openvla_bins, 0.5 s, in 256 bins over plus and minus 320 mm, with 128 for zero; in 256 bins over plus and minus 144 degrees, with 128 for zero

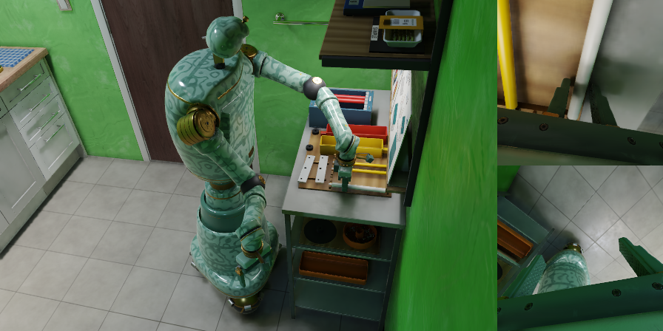R 26 365 1506, 10 75 65, -76 48 -44, 110. L 379 77 1732, 11 75 65, -27 65 -71, 30. Base. Camera 1255, -10 -75 -65

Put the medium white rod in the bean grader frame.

128 128 128 128 128 128 255 128 128 128 128 128 128 16 128 128 128
